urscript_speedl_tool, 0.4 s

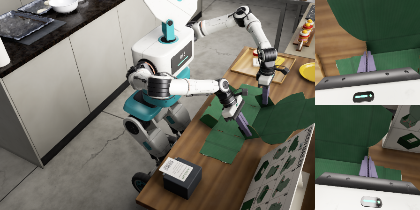R 330 998 980, 49 82 -28, -50 0 -86, 2. L 458 995 1190, 8 100 -4, -50 0 -86, 2. Base. Camera 1869, -5 63 77, 100 8 0

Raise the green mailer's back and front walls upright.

speedl(in_tool([0.001, 0.001, 0.000, -0.01, -0.01, -0.01]), a=5) # right
rq_move(195) # right
speedl(in_tool([0.000, 0.000, 0.000, 0.00, 0.00, 0.00]), a=5) # left
rq_move(255) # left
set_base([0.000, 0.000, 0.000])
